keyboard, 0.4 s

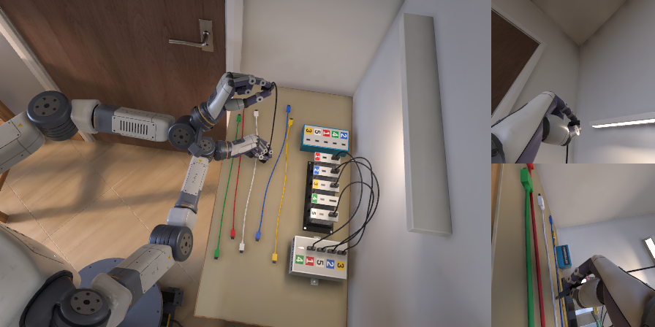R 117 1165 540, 76 58 -30, 61 -47 63, 0, tips 9 45 122, 25 50 125, 8 56 127, -10 43 58, -22 41 52. L 73 704 493, 99 -1 13, 6 90 -44, 0, tips 16 -40 124, 16 -60 125, 7 -45 62, -10 -43 56, -22 -42 51. Base. Camera 2000, 4 91 40, 100 -4 0

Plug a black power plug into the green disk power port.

R> a2 k3 q3 j2 z38 thumb 3 -18 -1 index -2 10 -1 middle -1 7 0 ring 0 -2 6 little 1 -2 4
